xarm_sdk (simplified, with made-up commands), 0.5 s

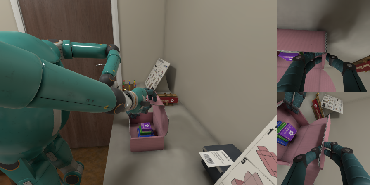R 524 -120 202, 58 74 -34, 26 22 94, 0, tips 0 -8 146, 12 7 146, -12 6 146. L 465 39 59, 58 1 -82, -1 100 0, 4, tips 0 10 145, 12 -10 146, -12 -10 146. Base. Camera 430 -646 425, 8 94 -33, 100 -9 -2
right.set_servo_cartesian([523.6, -120.2, 202.1, 109.7, -3.6, 140.5])
right.set_gripper_position(0)
right.move_thumb(0.0, -8.2, 145.6)
right.move_index(11.5, 6.8, 145.8)
right.move_middle(-11.5, 5.6, 145.5)
left.set_servo_cartesian([465.5, 38.8, 59.3, 179.8, 35.2, -179.5])
left.set_gripper_position(24)
left.move_thumb(0.0, 10.2, 144.7)
left.move_index(11.5, -10.3, 146.2)
left.move_middle(-11.5, -10.5, 146.0)
base.move(0.0, 0.0, 0.0)

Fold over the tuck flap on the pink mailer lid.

right.set_servo_cartesian([531.9, -120.8, 215.8, 117.6, -21.7, 137.1])
right.move_thumb(0.0, 17.6, 129.8)
right.move_index(11.5, -12.0, 136.7)
right.move_middle(-11.5, -9.7, 138.4)
left.set_servo_cartesian([465.7, 38.8, 58.9, 179.7, 35.2, -179.6])
left.set_gripper_position(0)
left.move_thumb(0.0, -13.9, 131.0)
left.move_index(11.5, 9.3, 137.2)
left.move_middle(-11.5, 8.3, 136.9)
